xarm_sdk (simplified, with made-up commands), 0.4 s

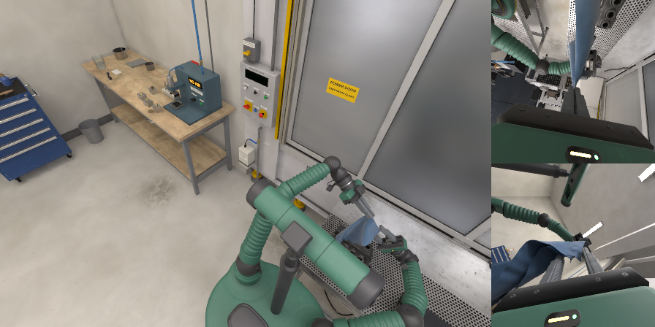R 509 -147 468, -33 70 63, 26 -58 77, 44. L 486 -97 560, 0 -83 -56, 100 0 0, 2. Base. Camera -260 -112 1442, 50 48 -72, 69 -72 -1
right.set_servo_cartesian([508.6, -147.3, 467.9, 50.7, 0.5, -155.0])
right.set_gripper_position(337)
left.set_servo_cartesian([485.7, -97.0, 560.4, 179.9, 56.2, 89.6])
left.set_gripper_position(19)
base.move(0.0, 0.0, 0.0)

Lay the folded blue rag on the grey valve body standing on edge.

right.set_servo_cartesian([504.2, -154.0, 472.3, 50.6, 0.4, -155.0])
right.set_gripper_position(143)
left.set_gripper_position(0)
base.move(-0.1, 0.1, 0.0)
